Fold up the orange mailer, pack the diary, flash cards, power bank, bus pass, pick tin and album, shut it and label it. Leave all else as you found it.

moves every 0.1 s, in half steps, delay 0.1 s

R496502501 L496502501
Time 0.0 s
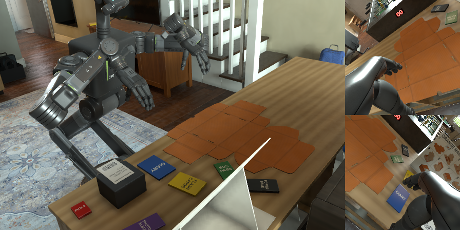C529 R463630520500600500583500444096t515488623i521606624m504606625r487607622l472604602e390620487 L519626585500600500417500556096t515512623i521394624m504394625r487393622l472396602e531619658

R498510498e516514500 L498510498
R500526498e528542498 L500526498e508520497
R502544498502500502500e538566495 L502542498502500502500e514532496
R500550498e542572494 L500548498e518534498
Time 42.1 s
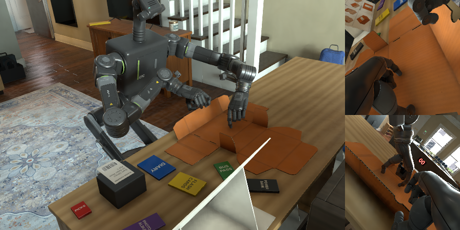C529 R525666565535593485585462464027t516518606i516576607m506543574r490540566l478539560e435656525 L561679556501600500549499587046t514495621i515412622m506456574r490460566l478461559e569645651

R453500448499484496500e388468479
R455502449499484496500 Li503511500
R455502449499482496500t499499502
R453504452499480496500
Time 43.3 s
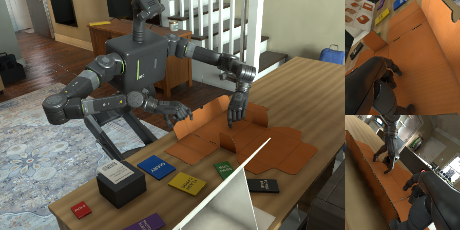C529 R504664535547588498588453498045t515506621i515588622m506543574r490540566l478539560e383636525 L561679556502600500549499587045t514494621i515412622m506456574r490460566l478461559e569645651

R559484474500484500500e560494478
R561484490500482500500 Li503510502
R560482510500482500500
R553484531500482500500t499501500
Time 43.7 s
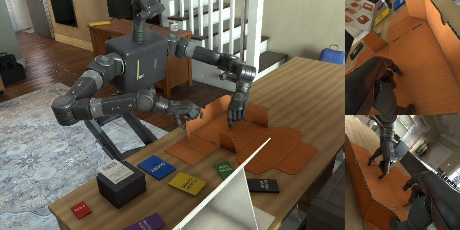C529 R515660530547588504588453507046t515505622i515588622m506543574r490540566l478539560e394636521 L561679556502600500549499587045t515494621i515412622m506456574r490460566l478461559e569645651

R544484545500484500500t499501499
R533488554500484500500
R526494561498484500500
R519500566500486500500t499502500 Lt499500500i503510500
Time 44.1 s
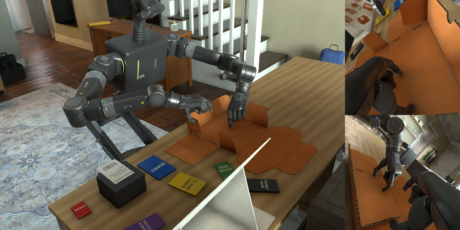C529 R524657538546588509587453517046t513505621i515588622m506543574r490540566l478539560e405637519 L561679556502600500549499587045t515494621i515412623m506456574r490460566l478461559e569645651

R513506567500486500500t499502500 Lt500501500
R505516566500486500500t499502499e520502497
R499524565500486500500t499502499 Lt501500500
R492530560500486500500 Li503509501
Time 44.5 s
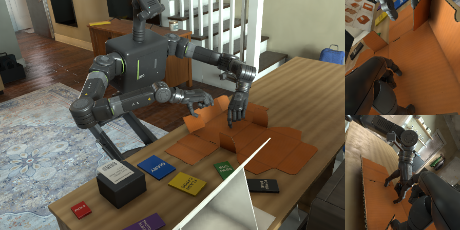C529 R527659552544588514584453527044t511507620i515588622m506543574r490540566l478539560e411639518 L561679556502600500549499587046t514495621i515412622m506456574r490460566l478461559e569645651

R488530550500488500500t500502500
R492522531500492500500t500502500 Lt499500500
R497508510t500502500
R506490483500504500500
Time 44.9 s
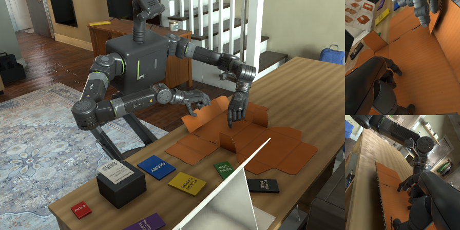C529 R525663560544588517582453533041t510509620i515588622m506543574r490540566l478539560e412641518 L561679556502600500549499587045t515495621i515412622m506456574r490460566l478461559e569645651

R513476460500512500500t501501500
R512472442500516500500 Li502509501
R505476435500516500500
R495480430500514500500t503496501
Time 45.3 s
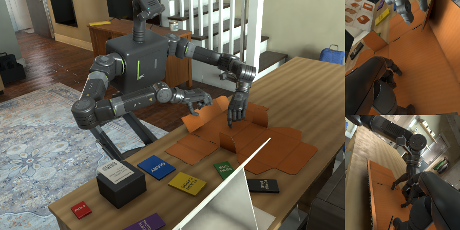C529 R527659553545588515584453528040t510511620i515588622m506543574r490540566l478539560e411639518 L561679556502600500549499587045t514495621i515412622m506456574r490460566l478461559e569645651

R487480433499510504500
R484468438495502511500t503496501
R488454443494492519500
R509450446493486521500 Li503509501
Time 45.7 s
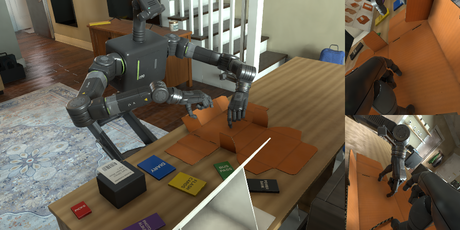C529 R525654540543590511587456523044t513507621i515588622m506543574r490540566l478539560e408636518 L561679556502600500549499587045t514495621i515412622m506456574r490460566l478461559e569645651

R528460454493484521500t501499500e570462493
R527476472496490515500
R513492490
hold
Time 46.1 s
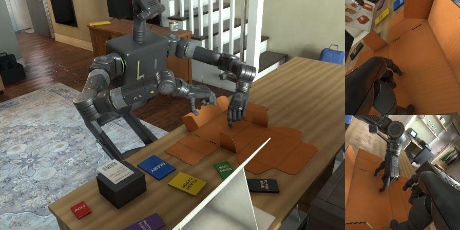C529 R527646530530595511589469532045t514505621i515588622m506543574r490540566l478539560e418630517 L561679556502600500549499587045t514495621i515412622m506456574r490460566l478461559e569645651

hold
hold
R473510477497490504500t501504495i500495491
R445520451493480509500t502512486i501489485
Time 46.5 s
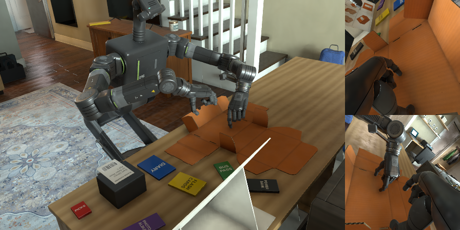C529 R527646530529595511589469533045t514505621i515587622m506543574r490540566l478539560e418630517 L561679556502600500549499587045t514495621i515412622m506456574r490460566l478461559e569645651

R429532433492472513500t502512486i501489487
R426544431492468515500t500506498i500497501m500500499r500500499l501500499
R429554433492466517500t499498499i499501499m500501500e496502501
R431564437492468517500t500500498i500502499e500502500
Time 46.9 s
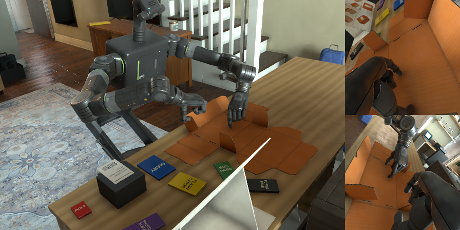C529 R514651518520597510585478548028t516517609i516576610m506543574r490540566l479539560e414632517 L561679556502600500549499587045t514495621i515412622m506456574r490460566l478461559e569645651

R436574442492472513500t500507496i501494496m500500499r500500499l500500499e498510502
R443584449495478509500t501514496i502487496m500500497r500500497l500500497e494520503
R459586463497484506500t500501499i500499499m500499500r500500501l500500501e497522504
R475582477497488504500m500500501
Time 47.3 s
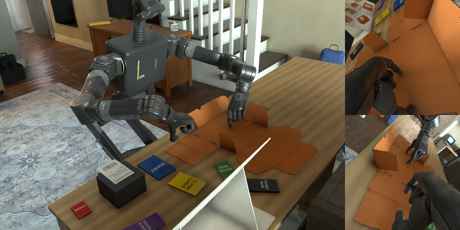C529 R501666506510599508575487565020t516523607i517571608m506544573r490540564l479539558e413634517 L561679556502600500549499587046t514495621i515412622m506456574r490460566l478461559e569645651

R491568491r500500502l500500502
R498556498t500497500
R503540504498500502500
R503528506
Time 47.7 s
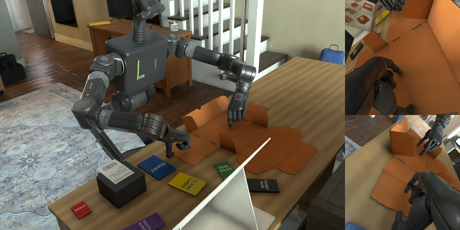C529 R497680503508599508572489569025t516519607i516575608m506544574r490540566l479539560e413639518 L561679556502600500549499587045t514495621i515412622m506456574r490460566l478461559e569645651

R507518509500500500500
R512508513501500496500
R514506514503500496500
R512504515505500495500
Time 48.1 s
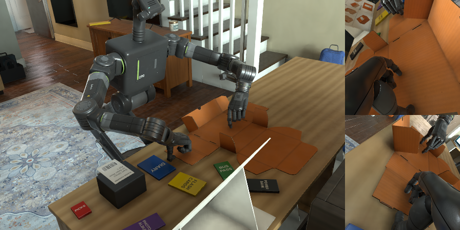C529 R498683504508599507572489569026t516519606i516575608m506544574r490540566l479539560e413641518 L561679556502600500549499587046t514495621i515412622m506456574r490460566l478461559e569645651

R510506513
R508504511504500497500
R505496507511500490500
R503488506519498479500 Li502506501
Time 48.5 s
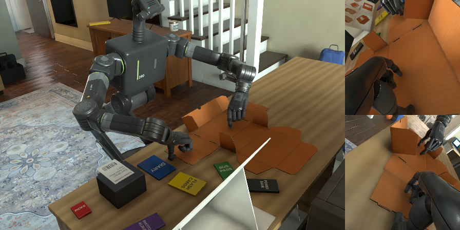C529 R499682505510599509572486568028t516517607i516575608m506544574r490540566l479539560e413641519 L561679556502600500549499587045t514495621i515414622m506456574r490460566l478461559e569645651

R503480504525498475500t500503499 Li502505502
R503476504527500472500 Li502504502
R505474507521500477500e496506501 Lt501500500
R507472509516500484500t499504498 Li502503501
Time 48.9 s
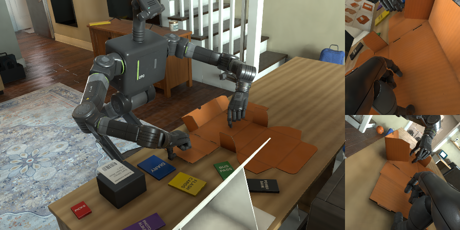C529 R500679505525594523568466565028t517517607i516575608m506544574r490540566l479539560e412645519 L561679556502600500549499587044t514495621i515415622m506456574r490460566l478461559e569645651

R512468513513498488500t499504498 Li502501501
R514466516511498490500 Li501500501
R517468520507498493500t498503499 Li501499501
R521470521505500493500t499503499 Li501498501
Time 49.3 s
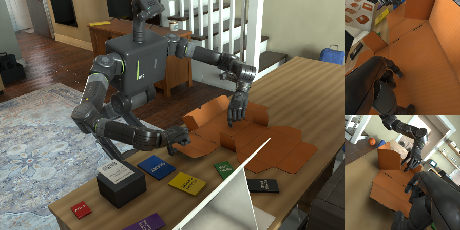C529 R501673506533589532564454562026t517518606i516575608m506544574r490540566l479539560e411645519 L561679556502600500549499587043t515495621i516416622m506456574r490460566l478461559e569645651

R525472525 Li501497501
R528476529500500500500t498502500 Li501496501
R531478532499498504500 Li501495501
R532480532495498507500t498500501
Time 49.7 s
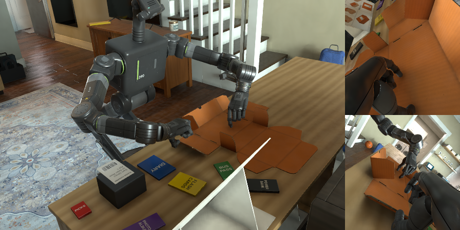C529 R504666510535588533563452561024t517521605i516575608m506544574r490540566l479539560e412644519 L561679556502600501549499587044t515495621i515416622m506456574r490460566l478461559e569645651

R535488534491500509500t498499501 Li501495501
R532498532487500512500 Li501494502
R525512525484500516500e518478496
R516524516484500518500t499498501e518478496 Li501493501
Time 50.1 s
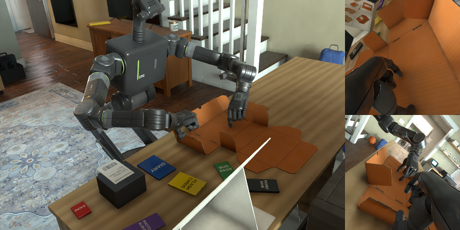C529 R510662516528592526566461564024t516521605i516575608m506544574r490540566l479539560e416640518 L561679557502600501549499587044t515495621i515415622m506456574r490460566l478461559e569645651

R509526509490500513500 Li501493501
Rt499496502 Li501493500
Li501493501
Rt500495503
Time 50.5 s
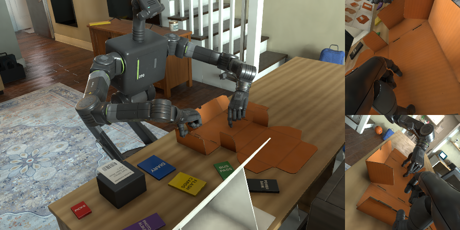C529 R511663517521596520569471566023t515522605i516575608m506544574r490540566l479539560e417637518 L561679557502600501549499587045t515495621i515414622m506456574r490460566l478461559e569645652

Rt500494503 Li501492501
R502524500t501500502i500496500 Lt499500500i501491500
R497528496498500500500t502503501i501495500
R491534493496500501500i501495500
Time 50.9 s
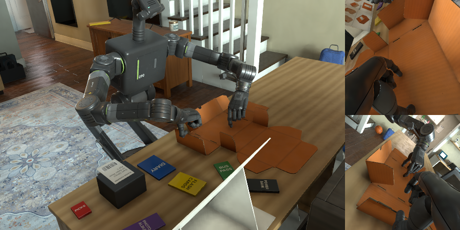C529 R511663517521596519569472566022t516522605i516573608m506544574r490540566l479539560e417637518 L561679557502600501549499587045t514495621i515414622m506456574r490460566l478461559e569645652

R489534491496500501500t501501501i501495500 Li501490500
R489534493496500503500t501499502i500495500
R494532497496500503500t501498503i500495500
R496530499494500503500t502499504i501495500 Li501490501
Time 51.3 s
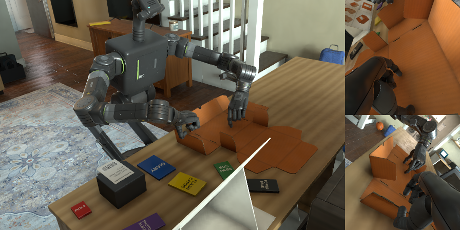C529 R509665514521597515570474567012t516529602i517568608m506544574r490540566l479539560e415638518 L561679557502600501549499587045t514495621i515413622m506456574r490460566l478461559e569645652

R498526500494500503500t502499505i501495500 Lt501499500i501489501
R498524502494500503500t502499506i501495500
R501524506492502503500t502500506i500495500
R503522508490502503500i500495500 Li501488500
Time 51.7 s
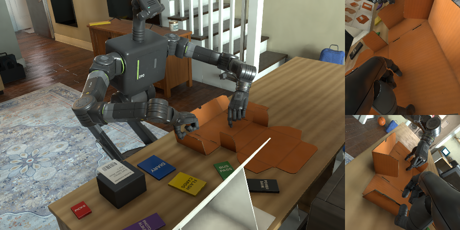C529 R508666513520597510570478568006t516532601i518562608m506544574r490540566l479539560e414637518 L561679557502600501549499587044t514494621i515413622m506456574r490460566l478461559e569645652

R505522507490500503500t502500505i500495500
R505520507493500505500t502500506i501495500
R505520507493500505500t502500506i501495500 Li501488500
R505518509489500506500t502499506i501495500 Li501487500
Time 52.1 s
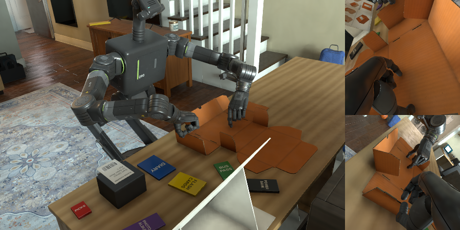C529 R508666514519598503571484568000t516537601i519556608m506543574r490540566l479539560e413636518 L561679557502600501549499587044t515494621i515413622m506456574r490460566l478461559e569645652

R508514513479500511500t501499506
R512508517472500518500
R517502522466500521500t501499505
R519494522466500521500i500498499
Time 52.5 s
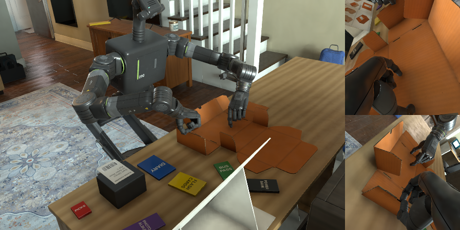C529 R510665515512599491572498569000t516540602i519553609m506544574r490540566l479539560e416633517 L561679557502600501549499587045t515494621i515413622m506456574r490460566l478461559e569645652

R519488520472500516500t502501503e538462499
R519480520477498511500t501503501e534462499 Li500487500
R519476520479498509500t501499500 Li500486500
R519476522481498509500t500501499i500497498m500500499r500501498l500500498
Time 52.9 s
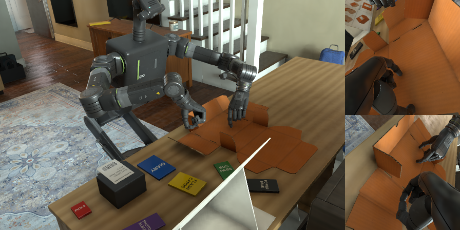C529 R514662519500595470570521568000t517540606i519552609m506544574r490540566l479539560e424625517 L562679557502600501549499587045t515494621i516413622m506456574r490460566l478461559e569645652

R521478521485500508500m500500497r500500497
R521482523489500506500m500500497r500500497l501500497
R521484523491500505500m500500497r500500497 Li499486499
R521484521493500505500m500500497r500501498l501501498
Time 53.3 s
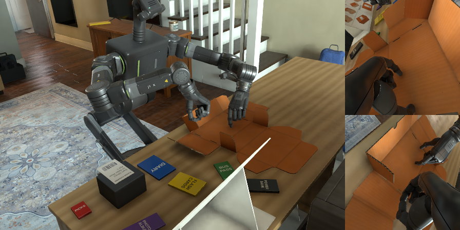C529 R517657523496592461569531566000t517540606i519551608m506544571r490540563l479539558e430622518 L562679557502600501549499587045t515494621i516412623m506456574r490460566l478461559e569645652

R523486523495500505500r500501498 Lt499500500
R521490521497500504500l500501499
R512496513
hold
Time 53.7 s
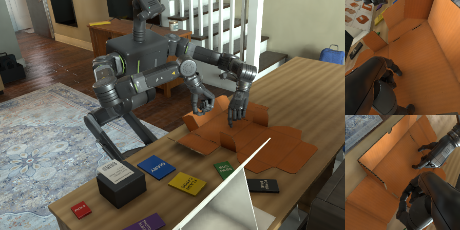C529 R522653528493590457567536564000t517540606i519551608m506544569r490541561l479540555e438619519 L562679557502600501549499587045t514494621i515412622m506456574r490460566l478461559e569645652

hold
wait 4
Li499486498
hold
hold
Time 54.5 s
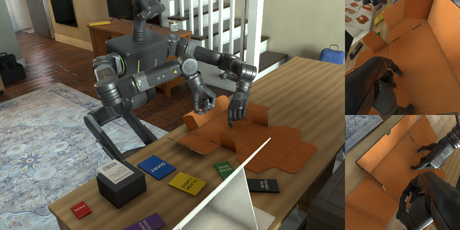C529 R522653528493590457567536564000t517540606i519551608m506544569r490541561l479540555e438619519 L561679557502600501549499587045t514494621i515412622m506456574r490460566l478461559e569645652

R498504498
Li499486500
R488506487511500492500t501499500i500501499
R474510471528500482500t500492500i499513500m500500502r500500502l500500502 Lt501500500
R460512457541502476500t498482501i498518500m500499504r500501503l500498503
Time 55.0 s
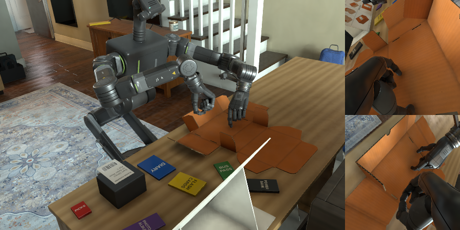C529 R521654527496592461568531566000t517539606i519552608m506544569r490541561l479540555e436619519 L562679558501600501550499587045t514494621i515411621m506456574r490460566l478461559e569645652

R455512451545504474500t499481501i498519500r500501503l500499504
R455510453543502478500i498513500m500500504r500500502e431532495
R458508455540500485500 Li499486500
R462492461537500489500t500498500r500499501
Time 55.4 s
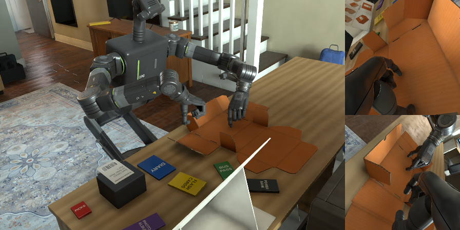C529 R513656519511599490572500570023t516520607i517573608m506543573r490541564l479539559e421628517 L561679557502600501549498587045t515494621i515412622m506456574r490460566l478461559e569645652

R465474466535498493500r500499501
R473454477528498496500
R484442488520498499500 Li499485499
R494454497r500500501
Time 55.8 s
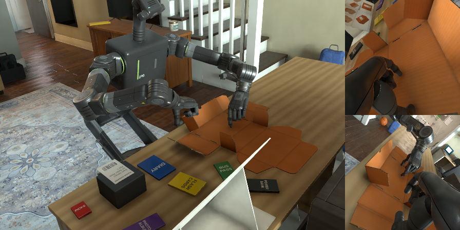C529 R507649514515598511571481568025t516519606i516575608m506543574r490540565l479539560e417630517 L561679557502600501549499587045t515494621i515413622m506456574r490460566l478461559e569645652

R498478500 Li500484499
R500498500500500500500
hold
hold
R478524475507500491500
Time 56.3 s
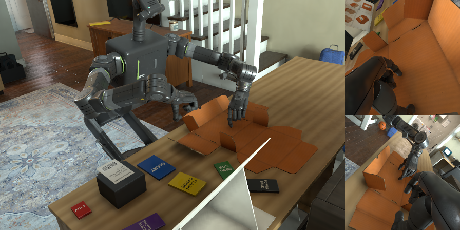C529 R506644514515598514571479568025t516519606i516575608m506543574r490540566l479539560e418628517 L561679557502600501549499587045t515494621i515412622m506456574r490460566l478461559e569645652

R457544451512502480500
R445566439516504472500e440542506
R450578446518504469500e445546509
R464590460516504472500e459550511
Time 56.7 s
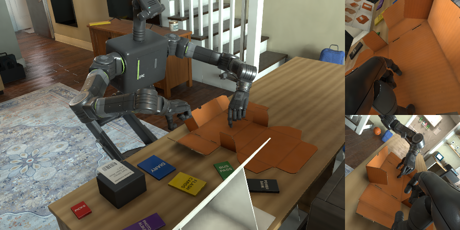C529 R501651507526594520568467565025t516519606i516575608m506543574r490540566l479539560e411634517 L561679557501600501549499587047t515494621i515407622m506456574r490460566l478461559e569645652

R479592479513502476500e476550513 Li500490499
R493578495508502485500 Lt499500500i500491500
R503564504 Li500493500
R514546514 Li500494500
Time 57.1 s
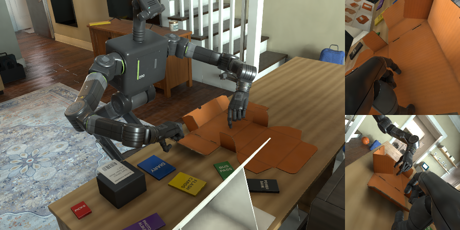C529 R496668502543586528562450560025t516519606i516575608m506543574r490540566l479539560e405645520 L561679557502600500549499587048t514494621i515407622m506456574r490460566l478461559e569645652

R521534519 Li500495500
R526524527 Li500496500
R526518527 Li501497500
R517510520 Li501498501
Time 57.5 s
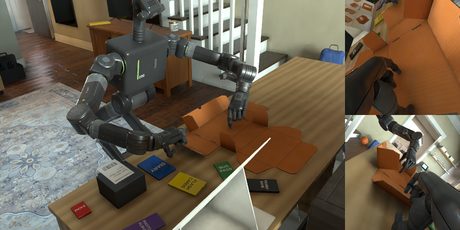C529 R499674505542586528563450560025t516519606i516575608m506543574r490540566l479539560e406647521 L561679557501600500549499587048t514494621i514407622m506456574r490460566l478461559e569645652

Li501498501
Li501499501
Li501500501
hold
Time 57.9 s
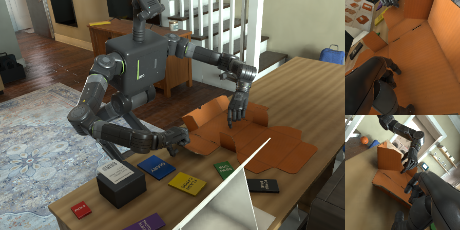C529 R502675507542586528563450560025t516519606i516575608m506543574r490540566l479539560e406648521 L561679557501600500549499587047t514494621i515408622m506456574r490460566l478461559e569645652

Li501501501
Li501502502
R502500502
Li501503502
hold
Li502503501
Li502504501
hold
Rt501505500i501495500 Li502505501
R503502504
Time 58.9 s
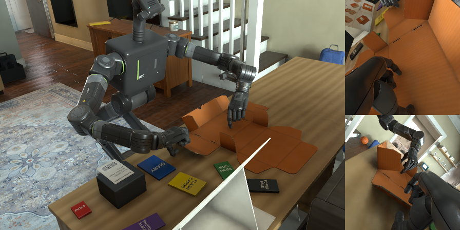C529 R502675507542586528563450560025t516519606i516575608m506543574r490540566l479539560e406648521 L561679556501600500549499587046t514494621i515410622m506456574r490460566l478461559e569645651

Ri501495500
R503502506i500495500 Li502505501
R505502505i501495500 Li502506501
R505502505498500502500t500502500i501495500
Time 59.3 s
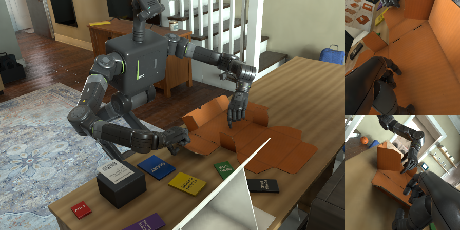C529 R502675508542586528563450560017t517524606i517569608m506543574r490540566l479539560e406648521 L561679556502600500549499587046t514494621i515410622m506456574r490460566l478461559e569645651

R505500505496500503500t500503500i501495500 Li502507501
R505496505494500503500t500504500i500495500
R505494505495500505500t500504500i500495500
R505494507495500505500t500504500i500495500 Li502507501
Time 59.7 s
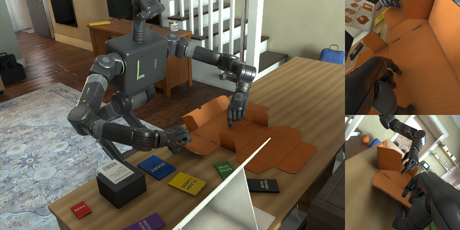C529 R503675509541587526563452561010t517527607i518562608m506543574r490540566l479539560e407647521 L561679556502600500549499587046t514494621i515410622m506456574r490460566l478461559e569645651

R505492507495500505500t500504500i500495500
R507492507495500505500t501504500i501495500 Li502508502
R507490507495500505500t501504500i501494500
R507490509494500503500t500500499i501494500 Li502509502
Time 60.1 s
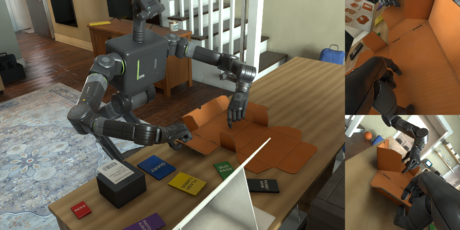C529 R504673509538590523565457562003t518532607i519556608m506543574r490540566l479539560e407645520 L561679556502600500549499587046t514494621i515410622m506456574r490460566l478461559e569645651

R507492509492502503500t500502498i500497498m500500499r500500499
R507492509491502505500t501507496i501495495m500500497r500500497l500500498e499480494
R510490511485502510500t501513494i502491492l501500497 Li502509501
R512490513480502515500t501513494i502491493m500500497r500500497
